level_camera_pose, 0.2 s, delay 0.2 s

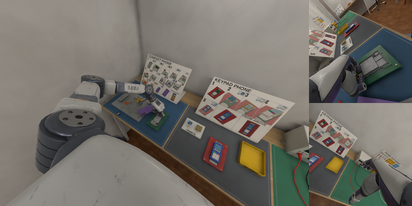R 553 273 -64, 0 100 0, 62 0 78, 96, tips 15 -12 123, 21 106 124, 4 106 125, -13 107 122, -28 104 102. L 28 675 448, 0 100 0, -84 0 55, 8, tips 18 -30 106, 18 -62 108, 7 -44 64, -10 -42 58, -22 -42 52. Head 39 50. Camera 1539, 0 77 64, 100 0 0
R638568234500600500562500578096t500500500i500500500m500500500r500500500l500500500 L507669362500600500416500555008t500500500i500500500m500500500r500500500l500500500 E500500

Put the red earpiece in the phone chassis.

L508661364500600500407500538009i500498500m500500506r500501504l500502503
